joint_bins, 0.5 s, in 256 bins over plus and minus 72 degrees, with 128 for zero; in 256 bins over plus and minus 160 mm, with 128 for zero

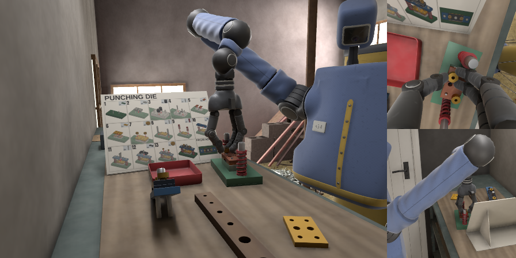R joints 137 28 -114 126 -65 33 10, 565 -67 94, 0 0 -100, -100 6 0, 11, tips 0 -17 177, 15 17 178, -15 16 177. Torso joints 457. Camera 1019 637 281, -43 -89 -15, -90 44 -3

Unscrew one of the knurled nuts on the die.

127 129 129 128 127 127 166 45 128 120 128 128 135 128 128 136 129 128
